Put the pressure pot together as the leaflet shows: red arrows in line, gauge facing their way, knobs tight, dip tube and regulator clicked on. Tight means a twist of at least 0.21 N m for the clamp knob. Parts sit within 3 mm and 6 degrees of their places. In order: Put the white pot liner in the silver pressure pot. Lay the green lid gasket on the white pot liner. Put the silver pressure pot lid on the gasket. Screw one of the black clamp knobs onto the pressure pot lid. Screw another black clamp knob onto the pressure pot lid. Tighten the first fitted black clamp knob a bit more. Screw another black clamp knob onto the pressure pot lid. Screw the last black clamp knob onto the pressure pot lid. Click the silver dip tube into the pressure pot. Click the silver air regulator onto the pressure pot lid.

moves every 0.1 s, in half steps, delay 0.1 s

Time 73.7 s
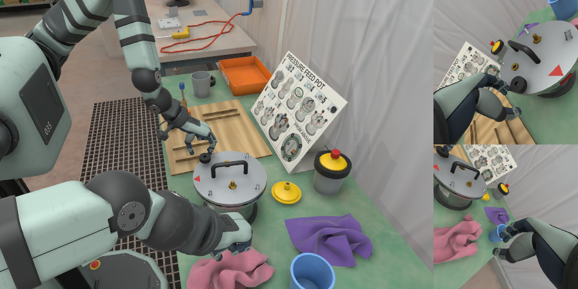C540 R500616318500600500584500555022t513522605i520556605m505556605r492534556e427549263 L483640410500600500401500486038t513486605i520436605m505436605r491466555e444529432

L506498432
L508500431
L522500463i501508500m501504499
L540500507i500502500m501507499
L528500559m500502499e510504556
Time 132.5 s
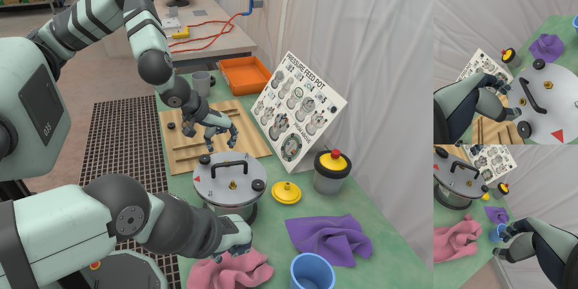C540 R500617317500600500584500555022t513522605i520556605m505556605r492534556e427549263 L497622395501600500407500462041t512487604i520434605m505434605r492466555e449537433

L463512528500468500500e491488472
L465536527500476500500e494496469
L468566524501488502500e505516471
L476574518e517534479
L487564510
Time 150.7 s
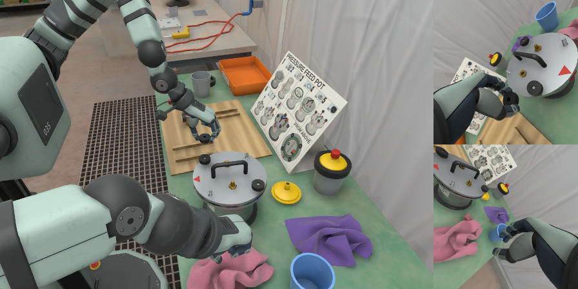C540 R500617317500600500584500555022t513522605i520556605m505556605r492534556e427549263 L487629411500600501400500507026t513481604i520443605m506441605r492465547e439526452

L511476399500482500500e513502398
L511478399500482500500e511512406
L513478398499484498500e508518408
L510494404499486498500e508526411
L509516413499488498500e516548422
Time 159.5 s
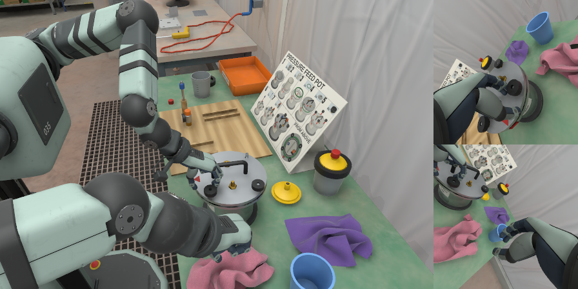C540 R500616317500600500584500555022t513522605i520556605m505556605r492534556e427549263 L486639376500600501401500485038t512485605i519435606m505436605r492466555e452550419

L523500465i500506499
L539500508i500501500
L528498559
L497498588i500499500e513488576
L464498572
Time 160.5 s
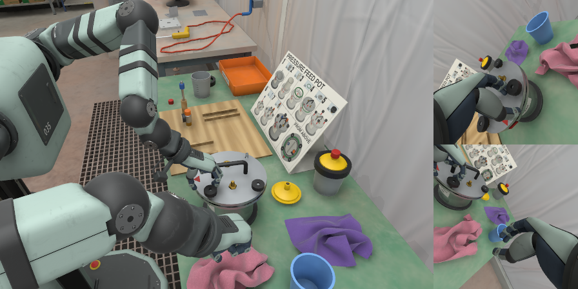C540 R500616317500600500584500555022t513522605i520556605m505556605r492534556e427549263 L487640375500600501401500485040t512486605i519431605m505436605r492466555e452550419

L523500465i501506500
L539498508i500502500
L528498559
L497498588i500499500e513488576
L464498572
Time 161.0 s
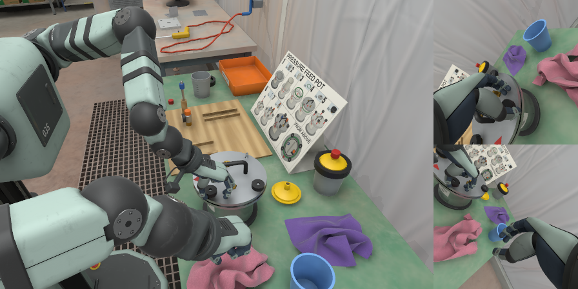C540 R500616317500600500584500555022t513522605i520556605m505556605r492534556e427548263 L493640368500600500401500485038t513486605i520436605m505435605r492466555e452551416

L448498527t496494499
L462500476t499498500
L489500446
L506498435
L509500433i501505500
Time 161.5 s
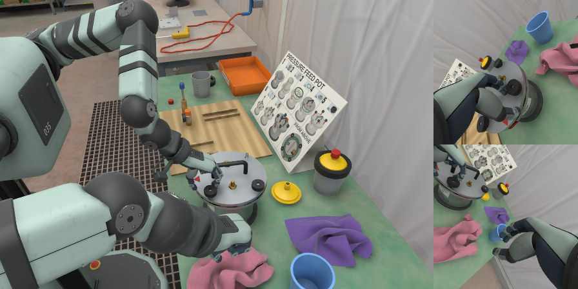C540 R500616317500600500584500555022t513522605i520556605m505556605r492534556e427549263 L487640375500600501401500485040t512486605i519431605m505436605r492466555e452550418

L523500465
L539498508
L528498559
L497500588i500499500e514490575
L464498572
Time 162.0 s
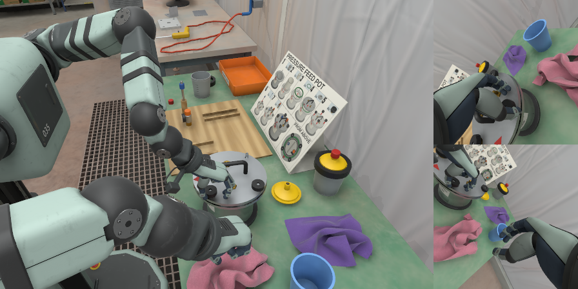C540 R500617317500600500584500555022t513522605i520556605m505556605r492534556e427549263 L493640370499600500401499486040t516488605i520436605m505436605r492466555e452551416

L447498530t496494499e497484512
L457498503e493486488
hold
Lt500501500
hold
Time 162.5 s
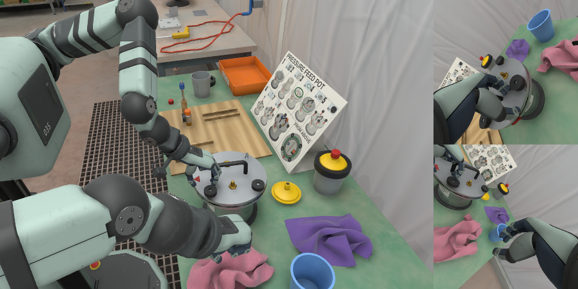C540 R500616317500600500584500555022t513522605i520556605m505556605r492534556e427549263 L485640379500600500401500485037t512485604i520435605m505436605r492466555e452547422

L498500504
hold
L499500486
L504498459
L508498441
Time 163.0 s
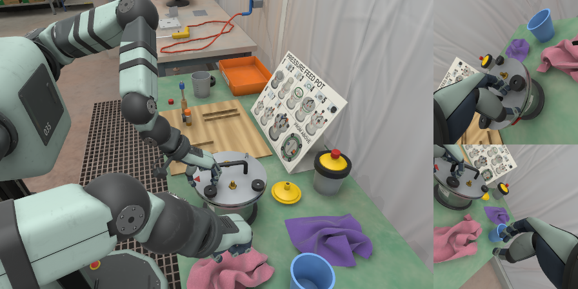C540 R500616317500600500584500555022t513522605i520556605m505556605r492534556e427549263 L486640378499600500401499485038t512486604i520435605m505436605r492466555e452548421

L505498431i501502500
L514500449
L535500483i500504500
L537498535i500501500
L515498582
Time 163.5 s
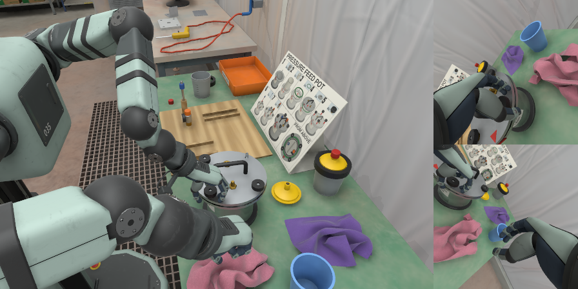C540 R500617317500600500584500555022t513522605i520556605m505556605r492534556e427549263 L491640366499600501401499485038t512486604i520436606m505435606r492466555e451551411

L480500583
L452498552t495494500
L450498498t498496500
L477500463t500498500
L498500438e495518451
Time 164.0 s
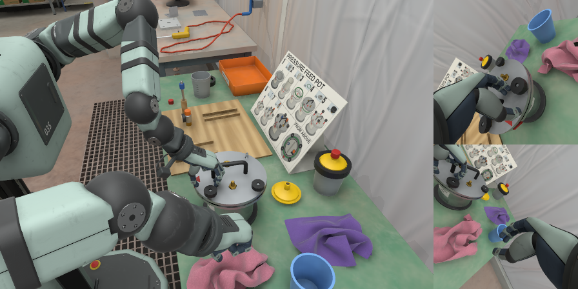C540 R500616318500600500584500555022t513522605i520556605m505556605r492534556e427548263 L487640378500600500401500485038t512486605i520436606m505436605r492466555e452547421

L507500430e494524446
L516500448
L533500485
L537498535m500503499
L513498580
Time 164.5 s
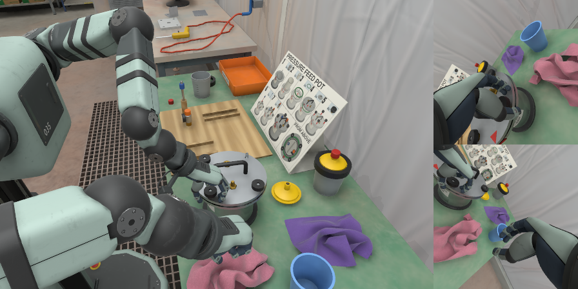C540 R500617317500600500584500555022t513522605i520556605m505556605r492534556e427549263 L491640366499600501401500485038t513486604i520436606m505435606r492466555e451551411

L479498581m500499500
L452498552t493494500
L452498499
L477500463t499499500
L498500438
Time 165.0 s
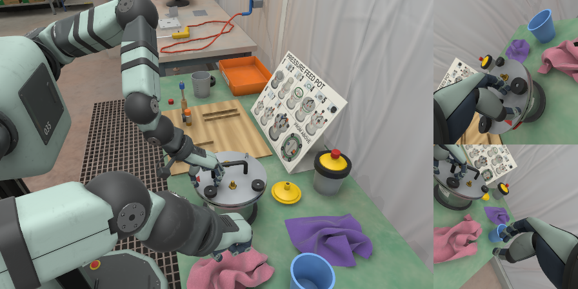C540 R500616318500600500584500555022t513522605i520556605m505556605r492534556e427548263 L487640378500600500401500485038t512486605i520436606m505435605r492466555e452547421

L505500431
L511500452500498500500m500501500
L525498496499490498500i500504499
L525498529499484498500i500501500m500504499e508514514
L502498536498482501500m500501500
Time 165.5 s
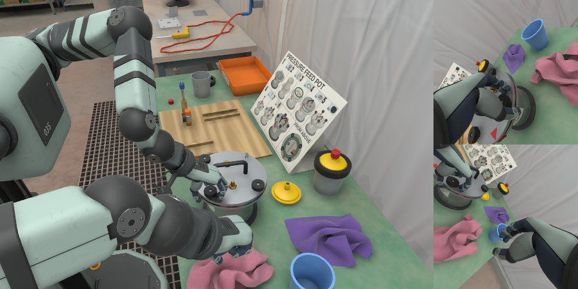C540 R500617317500600500584500555022t513522605i520556605m505556605r492534556e427549263 L490640367500600501402500482038t512486605i520436605m505435605r492466555e450550411

L487500525500486500500i500499500
hold
hold
L497498500
hold
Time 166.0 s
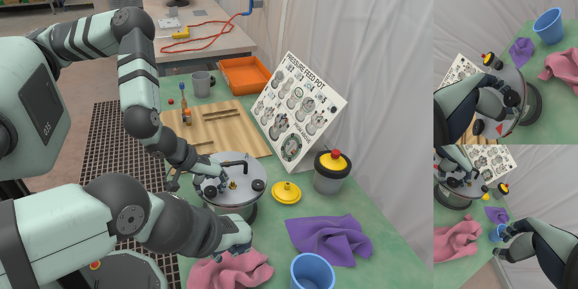C540 R500616317500600500584500555022t513522605i520556605m505556605r492534556e427548263 L490640372500600501404500472038t512486605i520436605m505435605r492466555e451551412

hold
hold
hold
L497496500t500498500i500501500m500502500
L498496497t500495500i500505500m500505500
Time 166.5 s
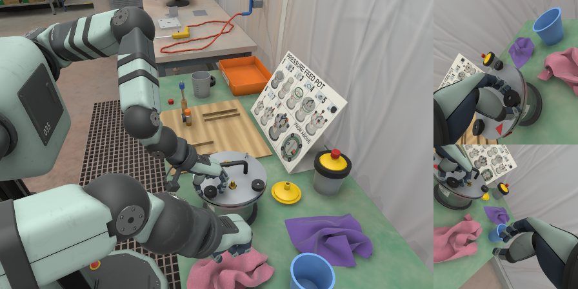C540 R500616317500600500584500555022t513522605i520556605m505556605r492534556e427548263 L490640372500600501404500473038t512486605i520435605m505435605r492466555e451551412

Lm500505500
Lt500495500i500505500m500505500
L497498502t501500500i500504500m500505500
Li500505500m500505500
Lt501493499i500502500m500503499
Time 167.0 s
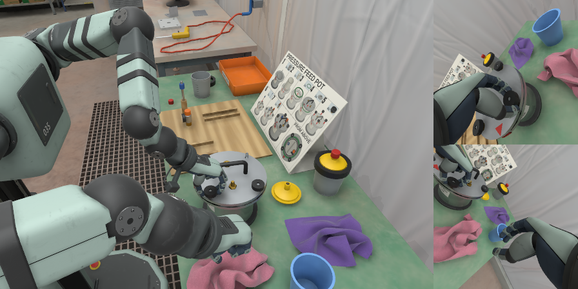C540 R500616317500600500584500555022t513522605i520556605m505556605r492534556e427548263 L490640371500600501404500473029t512482605i520441605m505441606r492466555e451551412

Lt501481495i499506498m500507497r500500498
Lt502470490i498511496m500511495
Lt503469489i498513496m499513495r500500497
Li498515496m499514494
Lr500500498
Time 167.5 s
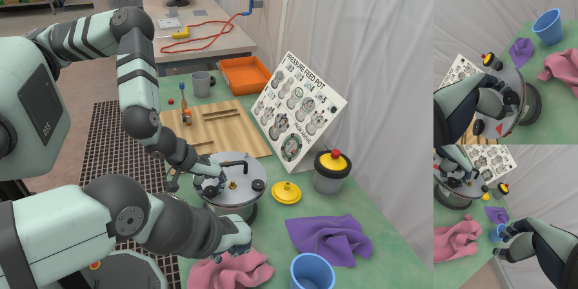C540 R500616317500600500584500555022t513522605i520556605m505556605r492534556e427548263 L490640371500600501404500473025t512480604i520442605m505443605r492466553e451551412

Lr500500498
Lr500500498
hold
L497498502500504500500r500500498
L497498502500518500500
L498498504500532500500
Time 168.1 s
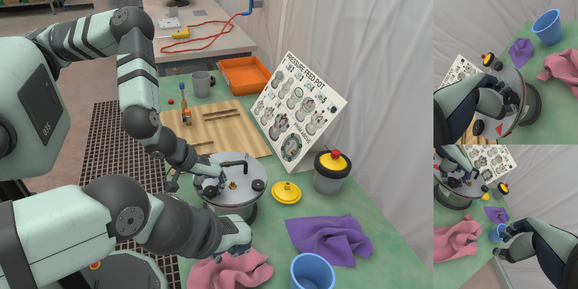C540 R500617317500600500584500555022t513522605i520556605m505556605r492534556e427548263 L490640371500600501404500474025t512480604i520442605m504443605r492466550e451551412

L498498504498538501500r500499498
L497498502498538501500
L497498502500538500500
L497498502500540500500
L497500502500540500500t501471489r499499499
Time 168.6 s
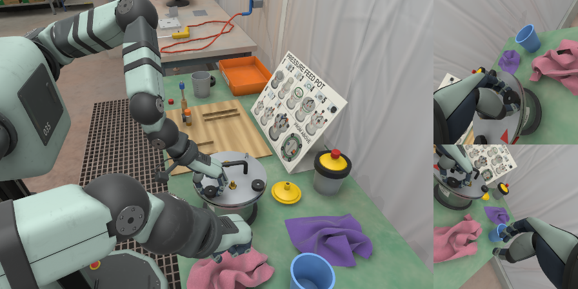C540 R500617317500600500584500555022t513522605i520556605m505556605r492534556e427548263 L490640371500600500400500506025t514480605i520442605m504443605r492465547e452547422

L495500504500538500500
L495500504500538500500
L495500504500538500500
L495500504498538501500
L495500504498538501500
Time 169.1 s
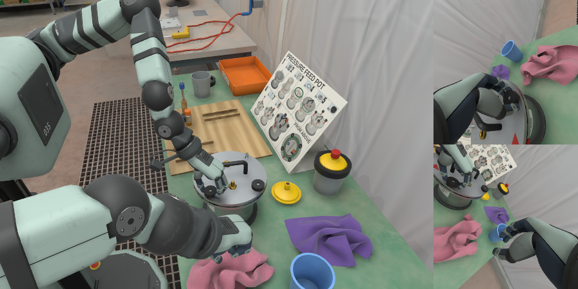C540 R500617317500600500584500555022t513522605i520556605m505556605r492534556e427548263 L490640372501600501409500541024t514479604i520441605m504443605r491464547e452545433

L495500504500538500500t500472489e501510534
L495500504501538502500
L495500504501538502500
L495500504501540502500
L494500505500540500500t498472490i499516495
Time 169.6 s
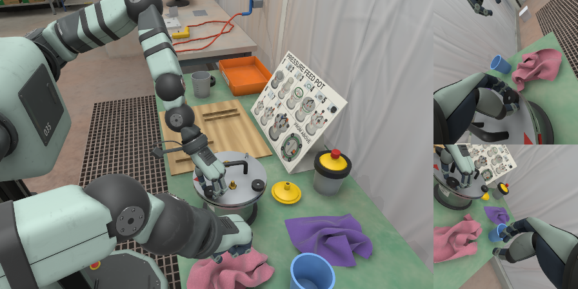C540 R500617317500600500584500555022t513522605i520556605m505556605r492534556e427549263 L490640372501600500428500570024t514479604i520441605m504443605r491464546e452546441

L494502505498540501500
L494502505500540503500
L494500505501536502500t496473490
L495502504501526502500
L495502504501518502500
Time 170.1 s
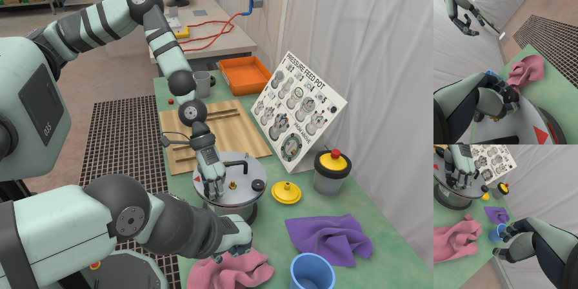C540 R500617317500600500584500555022t513522605i520556605m505556605r492534556e427549263 L491640372501600500456501590024t516478604i521441605m504443605r491464546e452547444

L494500505501514502500t494474489
L494502505501514502500
L494502505500514500500
L494500505500514500500t492474489
L494502505501514502500
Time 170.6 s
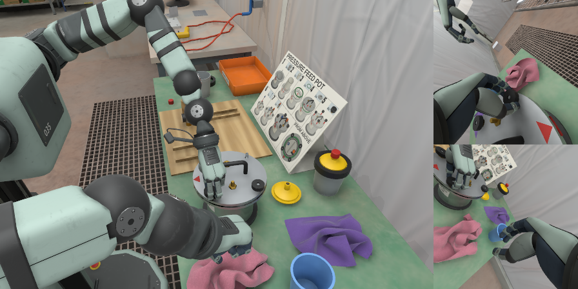C540 R500617317500600500584500555022t513522605i520556605m505556605r492534556e427549263 L491640372501600500468501595024t516478604i521440605m503443605r491464546e452548444

L494502505501516502500
L494500505501516502500
L494502505501514502500
L494502505501514502500t491475489i497518494m502515494
L494500505501514502500
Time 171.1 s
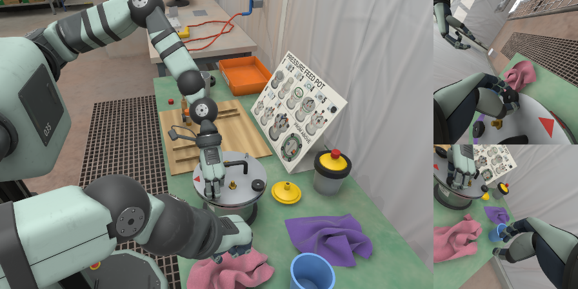C540 R500617317500600500584500555022t513522605i520556605m505556605r492534556e427549263 L491640372501600499480501598024t516478604i521440606m503443605r491464546e453548443

Lt490475489
L497498502500496500500
hold
L495498504t490473489m501513495
hold
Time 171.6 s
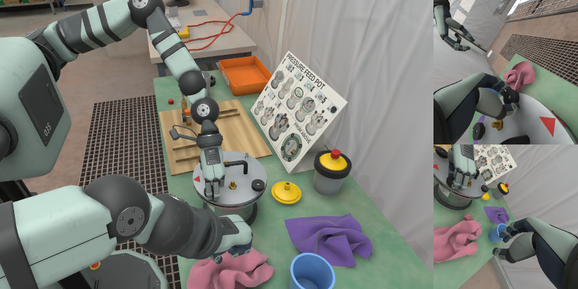C540 R500617317500600500584500555022t513522605i520556605m505556605r492534556e427549263 L491640372501600499481501598024t515478604i520440605m505443605r491464546e453549443

hold
Lt498487496i499509498m500507498
Lt510505502i499500500m499499500
Lt511508503i499499500m499498500
Li499499500m500498500
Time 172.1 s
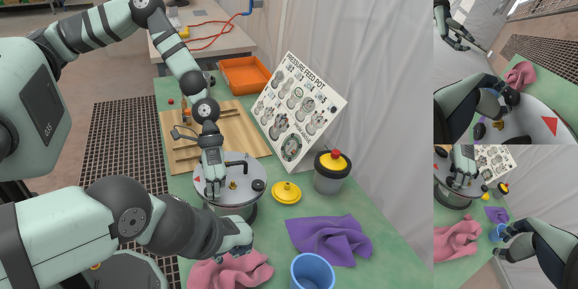C540 R501617317500600500584500555022t513522605i520556605m505556605r492534556e427549263 L492640372502600499482501598018t502473602i521440605m505444605r491464546e453549443

Lt509504501i499500500m500499500
Li499500500m500499500
Lt503506500i500497500m500495500
Lt500509500i500492499m501491499r500501504
Li500492499m501490499r501502506
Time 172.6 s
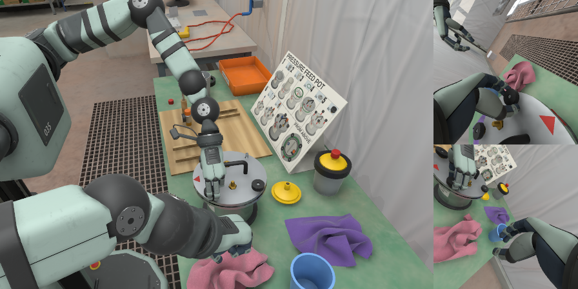C540 R500617317500600500584500555022t513522605i520556605m505556605r492534556e427549263 L491640372501600499482501598031t514481604i520436606m505439606r491464546e453548443

Li500496500m501495500r501502507
Lt499502500i500501500m500499500
Lm500502500r500500503
Li500502500
hold
